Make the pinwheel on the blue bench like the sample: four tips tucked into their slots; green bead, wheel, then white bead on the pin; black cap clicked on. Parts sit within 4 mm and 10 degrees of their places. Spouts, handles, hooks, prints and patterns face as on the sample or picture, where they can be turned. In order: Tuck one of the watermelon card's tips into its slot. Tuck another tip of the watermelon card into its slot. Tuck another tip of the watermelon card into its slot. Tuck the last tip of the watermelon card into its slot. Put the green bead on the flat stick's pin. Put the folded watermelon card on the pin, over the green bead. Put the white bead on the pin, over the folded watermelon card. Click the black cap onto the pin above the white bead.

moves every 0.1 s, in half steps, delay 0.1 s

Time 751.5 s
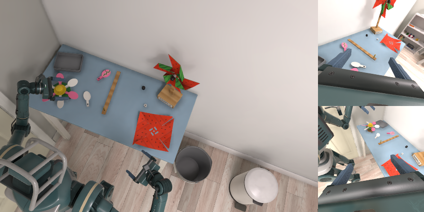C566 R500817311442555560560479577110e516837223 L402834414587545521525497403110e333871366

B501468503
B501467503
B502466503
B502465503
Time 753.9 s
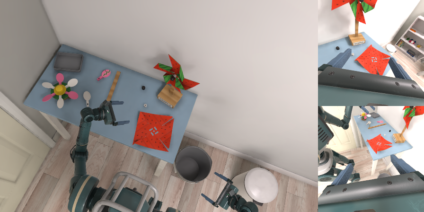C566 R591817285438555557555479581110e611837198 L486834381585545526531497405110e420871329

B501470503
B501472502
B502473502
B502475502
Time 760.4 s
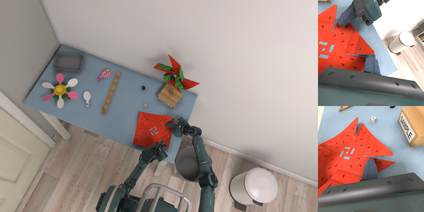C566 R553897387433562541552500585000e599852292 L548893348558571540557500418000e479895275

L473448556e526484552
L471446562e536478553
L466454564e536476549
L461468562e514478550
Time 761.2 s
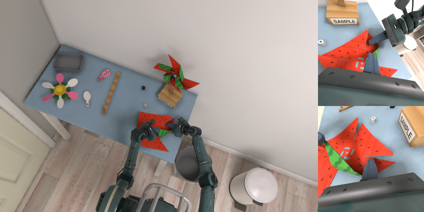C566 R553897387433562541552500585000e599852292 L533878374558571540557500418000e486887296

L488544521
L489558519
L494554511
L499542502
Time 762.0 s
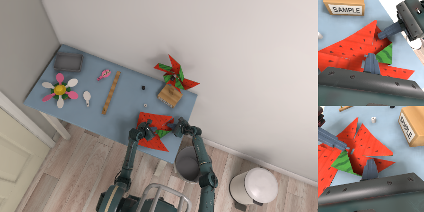C566 R553897387433562541552500585000e599852292 L530893378558571540557500418000e482890292

hold
hold
hold
L501502503
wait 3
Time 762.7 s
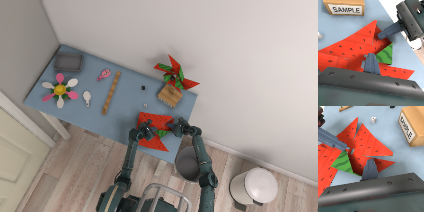C566 R553897387433562541552500585000e599852292 L530893378558571540557500418000e483890292

L506518496
L510532491
L510526489
L508512490
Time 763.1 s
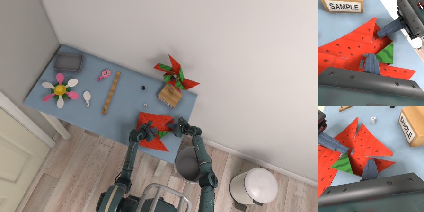C566 R553897387433562541552500585000e599852292 L531896377558571540557500418000e483891290

L508508490
L508508490
L506508494
hold
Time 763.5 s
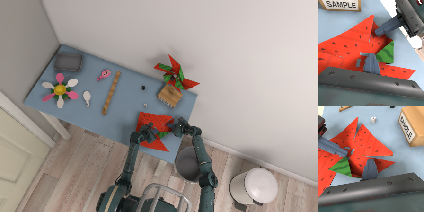C566 R553897387433562541552500585000e599852292 L533897375558570541557500418000e483891288

hold
L488476510498500499500e491494520
L468452525498498499500e484488539
L443460535
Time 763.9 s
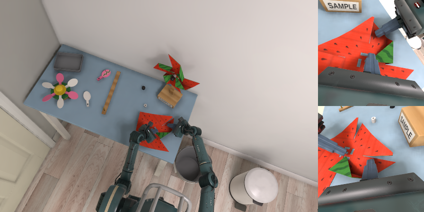C566 R553897387433562541552500585000e599852292 L532895375558571540557500418000e483891289

L427484538
L417494542
L416498544
L420502546
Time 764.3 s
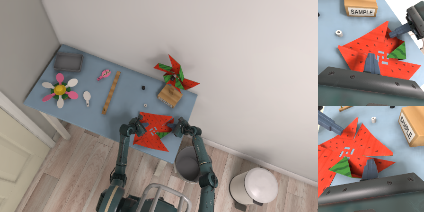C566 R553897387433562541552500585000e599852292 L514889385558571541558500418000e476888297

L425506550
L436520560
L451532565
L481536548
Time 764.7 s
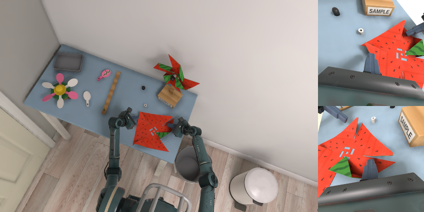C566 R553897387433562541552500585000e599852292 L499892397558570541558499418000e468884305

L508534526
L522524516
L524508515
L526492505
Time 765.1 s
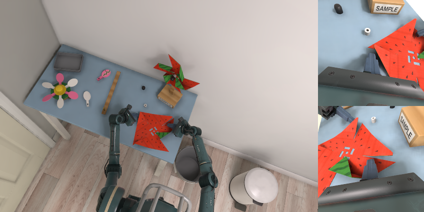C566 R553897387433562541552500585000e599852292 L500897403558571541558499418000e469881309

L526478492
L533466480
L541460470e512506490
L551462463
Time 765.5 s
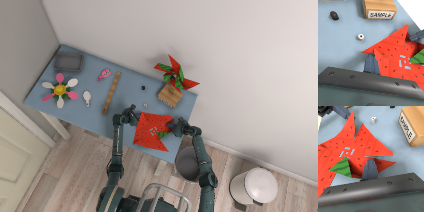C566 R553897387433562541552500585000e599852292 L507891400558570541558500419000e472881309

L559466460
L561468448
L559468436
L554476432
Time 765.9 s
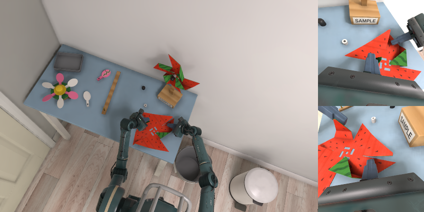C566 R553897387433562541552500585000e599852292 L519883388558571541558500419000e477884305

L548490438
L532510458
L519526477
L511536487
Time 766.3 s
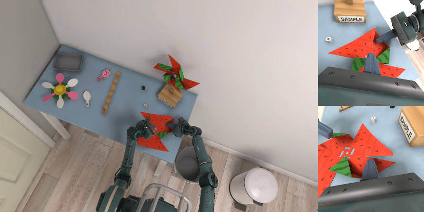C566 R553897387433562541552500585000e599852292 L528882377558571541558500419000e482888297

L507536492e490512480
L503540499
L499542504
L499530504
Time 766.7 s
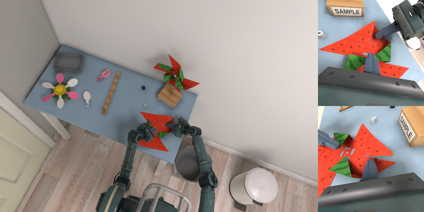C566 R553897387433562541552500585000e599852292 L529890375558571541558500418000e481890292

L499514504
L501506504
hold
hold
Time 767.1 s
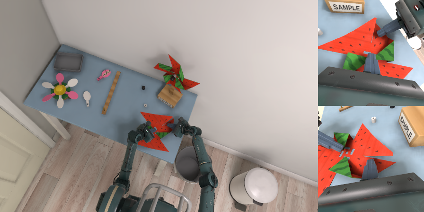C566 R553897387433562541552500585000e599852292 L529893375558571541558500418000e481891290

hold
hold
L495516509
L488530515
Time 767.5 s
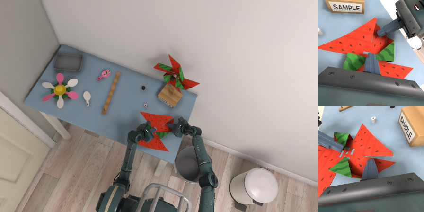C566 R553897387433562541552500585000e599852292 L529893375558570541558500418000e481891290

L488526515
L491512514
L491508514
L493508514
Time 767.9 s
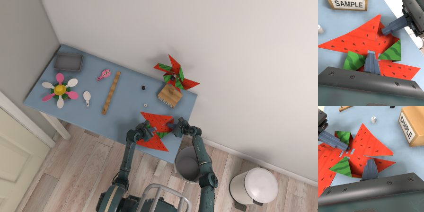C566 R553897387433562541552500585000e599852292 L527897378558570541558500418000e479891290

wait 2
L498504506
hold
R503516499497502497500 L497498508500502500500
R511496506495516496500 L495466519503512499500
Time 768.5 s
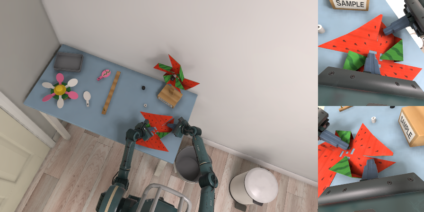C566 R553897387433562541552500585000e599852292 L526897379558570540558499418000e479891291

R521476512492530493500 L492436535503524497500
R529472519494536494500 L489446549501532496500
R533484520496536494500 L483474558502534494500
R536496524494536494500 L481494565503536492500
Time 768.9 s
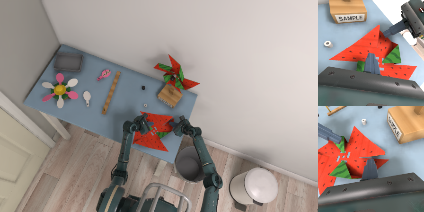C566 R557893389444566550567501574000e605851290 L525887386566569531544499410000e477884304

R534500523495534496500 L483508566505534493500
R518514521497522497500 L486536550504524495500
R497528520 L492562529501514498500
R484522522 L495556513500508500500
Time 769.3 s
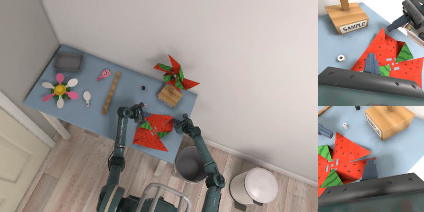C566 R563893394459570559582501557000e606848291 L521890399575564516521500402000e473872319

R482506521 L499534504
R480488510 L500522500
R474476497 L501518498
R465464485 L501520498
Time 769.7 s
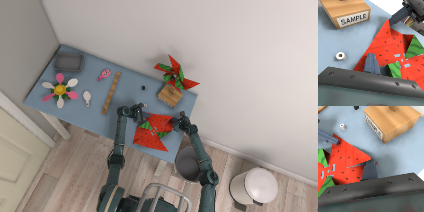C566 R559895398459570558582501557000e599847294 L520897401576564513517500401000e473871320

R455456477
R446450474
R438448471 L499520496
R438456465
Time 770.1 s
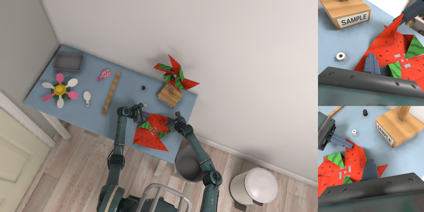C566 R550885393459570559583501556000e603844294 L521897402576563514517501402000e473871320

R440468459
R437480456
R437490456
R454506469
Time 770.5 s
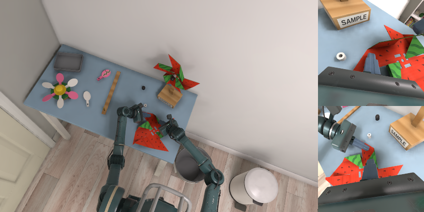C566 R536877385459570559582501557000e604841294 L521897402576563514517501402000e473871320

R474526484
R483546489
R484558490
R491554495
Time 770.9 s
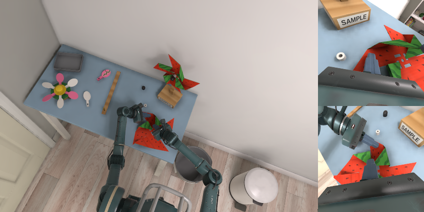C566 R528882379459570558582501557000e602844294 L521897402576563514517501402000e473871320

R499544502
R502526505
R503514503
hold
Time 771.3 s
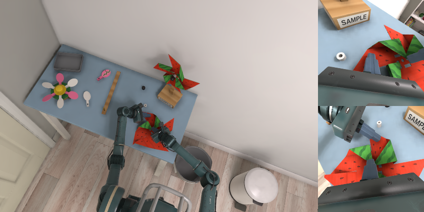C566 R527891379459570558582501557000e600849293 L521897402576563514517501402000e473871320

hold
hold
hold
hold
R501502504
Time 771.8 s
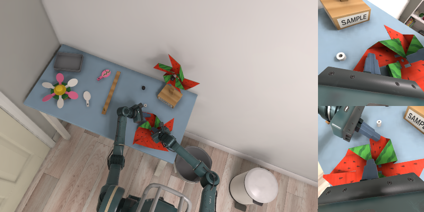C566 R527892379459570558582501557000e600849293 L521897402576563514517501402000e473871320

hold
hold
hold
R502522507
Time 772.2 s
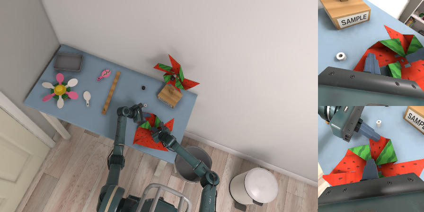C566 R527892379459570558582501557000e600849293 L521897402576563514517501402000e473871320

R505538510498502499500
R507530509
R509512510
R511508510501500498500
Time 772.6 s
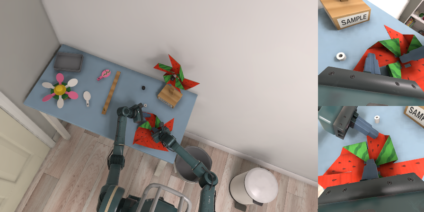C566 R528897380460571558583501556000e598850292 L521897402576563514517501402000e473871320

R513508511
R509506510
hold
R504506506
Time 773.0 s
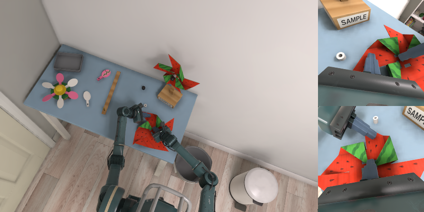C566 R530897381460571558583501556000e599850292 L520897401576563514517501402000e473871320

hold
hold
hold
R503508503
hold
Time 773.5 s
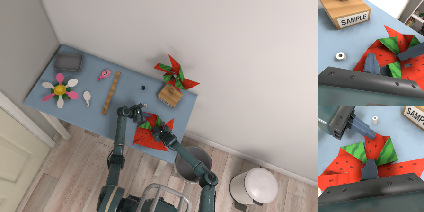C566 R530897382460570559583500556000e599850292 L521897401576563514517501402000e473871320

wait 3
R493478489
R482450472
R471452451
R467480433
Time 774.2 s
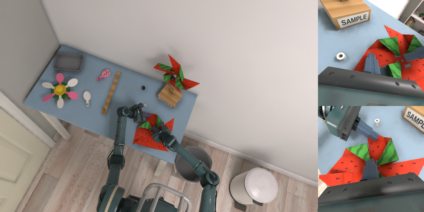C566 R528891379460571558583500556000e601849293 L521897402576563514517501402000e473871320

R462494423
R461498420
R458502421
R454508426
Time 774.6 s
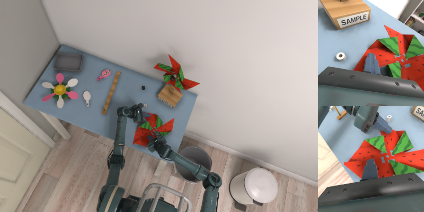C566 R519888362460571558583500556000e604851290 L521897402576563514517501402000e473871320

R442520437
R436532454
R453538483
R476536508
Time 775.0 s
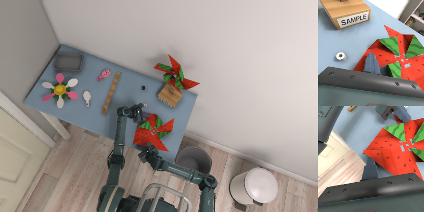C566 R507892348460571558583500556000e598858289 L521897401576563514517501402000e473871320

R486522521
R487506525
R495490526
R508476526
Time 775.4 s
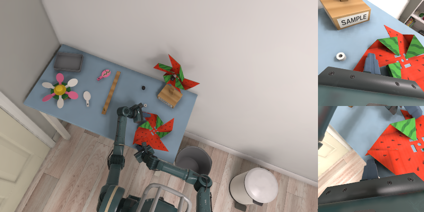C566 R503897351461571558583500556000e592859290 L521897402576563514517501402000e473871320

R524464534
R533458544
R537460551
R541466557
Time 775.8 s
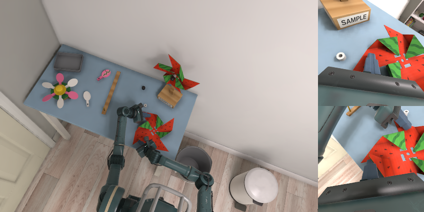C566 R507889358460571558583500556000e594854292 L521897401576563514517501402000e473871320

R554468562
R567468562
R570476555
R563488548
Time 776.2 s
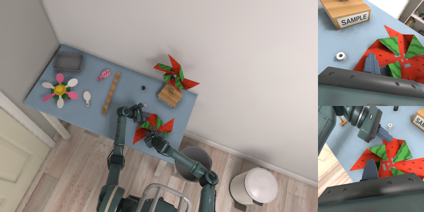C566 R519881370460571558583500556000e599847293 L521897402576563514517501402000e473871320

R545510533
R527526520
R515536512
R507536509
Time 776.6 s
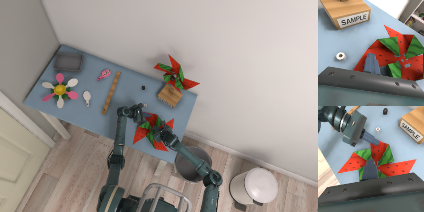C566 R530882378460571558583500556000e603846293 L521897402576563514517501402000e473871320

R502540505
R497542501
R498530499
R498514499
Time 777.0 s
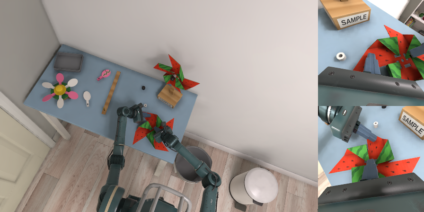C566 R531890378460571558583500556000e602850291 L521897402576563514517501402000e473871320

hold
R499504502
hold
hold
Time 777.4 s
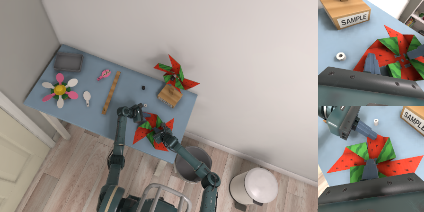C566 R530892378460571558583500556000e602851291 L521897402576563514517501402000e473871320

R491518495
R484532490
R484524490
R488510493
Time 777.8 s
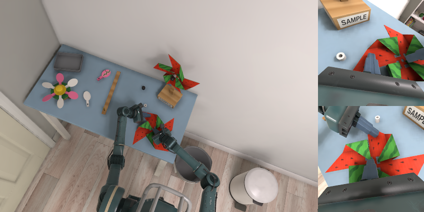C566 R529895377460571558583500556000e601853291 L521897402576563514517501402000e473871320

R486508493
R486508493
R489508496
hold
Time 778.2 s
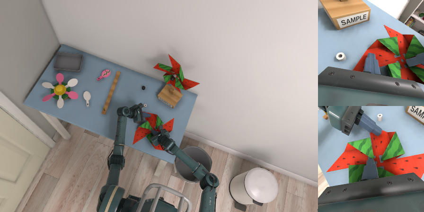C566 R527896375461571559583500556000e600854290 L521897401576563514517501402000e473871320

hold
R496478501e506482506 L499488497
R496452501 L499456497
R499436502 L500426500
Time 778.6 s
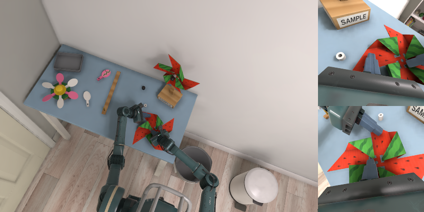C566 R526895375460571558583500556000e600852291 L520897401576564513517500402000e473871320

R501438498 L501426498
R500462500 L501456498
L500488500
hold
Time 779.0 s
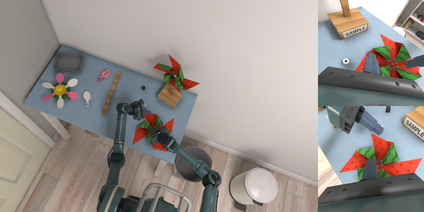C566 R526883375460571558583500556000e602847293 L520883401575564513517500402000e473868322

hold
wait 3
R501500498 L501500498
hold
hold
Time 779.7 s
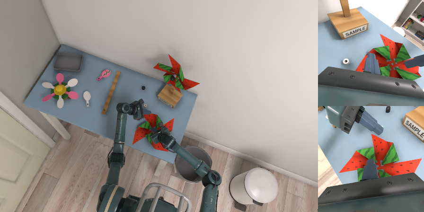C566 R526883375460571558583500556000e602847293 L520883401575564513517500402000e473868322

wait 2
B500502499
B501506498
B501509497
R497502501 B502511496
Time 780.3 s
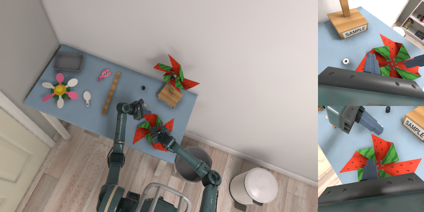C566 R525882375460571558583500556000e601847293 L520883401575564513517500401000e473868323

B502514495
B503517494
B503519493
B503521492
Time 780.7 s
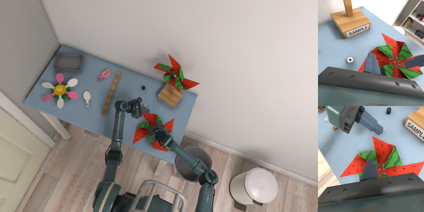C566 R522883378461571559584500555000e597847295 L517883404576564512516500401000e469868326

B504524491
B504526490
B504528489
B505530489
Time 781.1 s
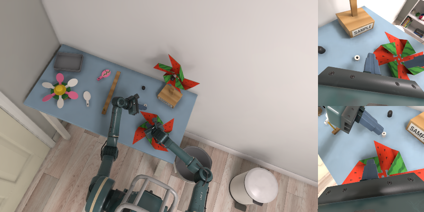C566 R517883383463571560585500552000e589847298 L513883409576564510513500401000e462868333

B505532488
B505533488
B505534487
B506536487
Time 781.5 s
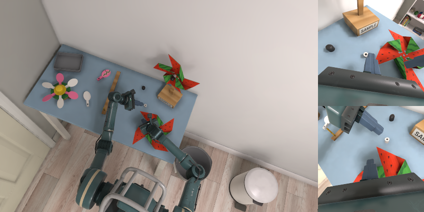C566 R510883390465571561587500549000e579847302 L507883416576564507509500400000e453868341

R500500500 B506537486
B506538486
B506538486
B506538486
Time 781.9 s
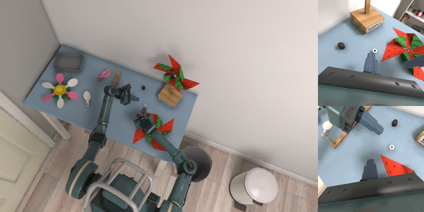C566 R502883398468571563589500545000e567847307 L500883425576564504505500400000e443868352

B506539486
B506539486
B506538486
B506538486
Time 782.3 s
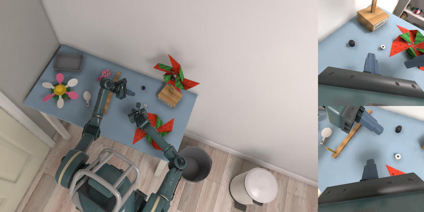C566 R494883407471571564591500541000e555847313 L493883434576564500501500400000e433868364

B506537486
B506536486
B506535487
B506534487
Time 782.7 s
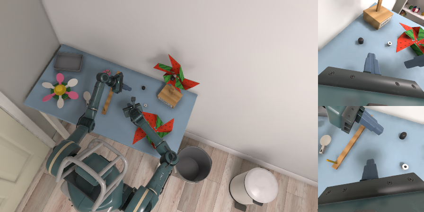C566 R487883416474571565593500537000e544847320 L487883443576564497496500400000e424868376

B505533488
B505531489
B505529489
B504527490
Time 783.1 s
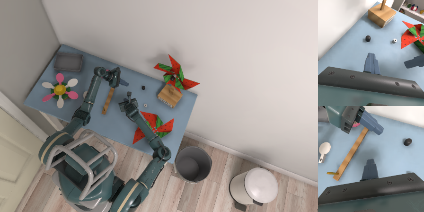C566 R481883425476571566594500534000e534847326 L482883451576564494492500400000e417868386

B503525491
B503523491
B504520492
B503518493
